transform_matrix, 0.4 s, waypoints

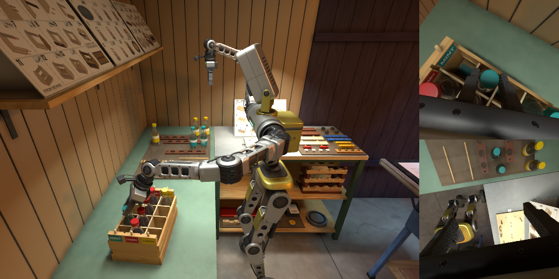R 301 -356 508, 0 0 -100, 0 -100 0, 110. L 674 359 173, 55 11 -82, 20 -98 0, 33. Base. Camera 386 1064 826, -5 -89 -45, -100 6 0
right matrix: 1.000 0.001 -0.001 0.301 0.001 -1.000 -0.002 -0.356 -0.001 0.002 -1.000 0.508; gripper: 0.110
left matrix: 0.808 0.196 0.555 0.674 0.163 -0.981 0.109 0.359 0.566 0.002 -0.825 0.173; gripper: 0.033
base: 0.000 0.000 0.000

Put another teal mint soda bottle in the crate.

right matrix: 1.000 0.001 0.000 0.301 0.001 -1.000 -0.002 -0.356 0.000 0.002 -1.000 0.508
left matrix: 0.810 0.194 0.553 0.674 0.162 -0.981 0.108 0.357 0.564 0.002 -0.826 0.192; gripper: 0.043
